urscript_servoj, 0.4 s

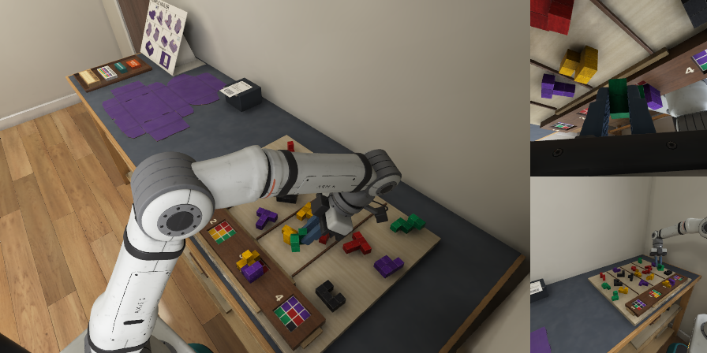R joints 28 24 89 13 98 23, 474 -162 113, -34 44 -83, -79 -61 0, 18. Torso joints 289. Camera 89 -397 725, 54 49 -69, 62 -78 -6
servoj([0.4881, 0.4210, 1.5499, 0.2334, 1.7091, 0.3941])
rq_move(213)
set_torso([0.289])

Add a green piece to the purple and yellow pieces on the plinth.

servoj([0.3753, 0.0602, 1.9110, 0.0780, 1.2507, 0.7995])
rq_move(230)
